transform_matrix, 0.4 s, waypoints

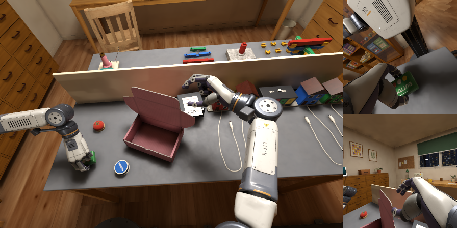R 672 -265 293, -12 85 -52, 70 44 56, 42, tips 15 18 124, 24 75 126, 6 75 125, -10 40 66, -22 39 60. L 415 117 43, 0 0 -100, 79 61 0, 50, tips 15 -15 124, 24 -79 126, 7 -79 125, -10 -40 59, -21 -40 53. Base. Camera 335 -335 696, 51 21 -83, 30 -95 -5
right matrix: -0.699 0.705 -0.119 0.672 0.298 0.439 0.848 -0.265 0.650 0.557 -0.517 0.293; gripper: 0.042; thumb: 0.015 0.018 0.124; index: 0.024 0.075 0.126; middle: 0.006 0.075 0.125; ring: -0.010 0.040 0.066; little: -0.022 0.039 0.060
left matrix: -0.607 0.795 0.002 0.415 0.795 0.607 0.000 0.117 -0.001 0.002 -1.000 0.043; gripper: 0.050; thumb: 0.015 -0.015 0.124; index: 0.024 -0.079 0.126; middle: 0.007 -0.079 0.125; ring: -0.010 -0.040 0.059; little: -0.021 -0.040 0.053
base: 0.000 0.000 0.000

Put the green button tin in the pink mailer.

right matrix: -0.696 0.710 -0.105 0.672 0.310 0.429 0.848 -0.265 0.648 0.558 -0.519 0.293; gripper: 0.043; index: 0.024 0.076 0.126; ring: -0.010 0.040 0.065
left matrix: -0.774 0.633 0.003 0.461 0.633 0.774 -0.016 0.055 -0.013 -0.010 -1.000 0.078; gripper: 0.035; thumb: 0.016 -0.037 0.120; index: 0.022 -0.068 0.124; middle: 0.006 -0.068 0.122; ring: -0.010 -0.041 0.057; little: -0.021 -0.040 0.052
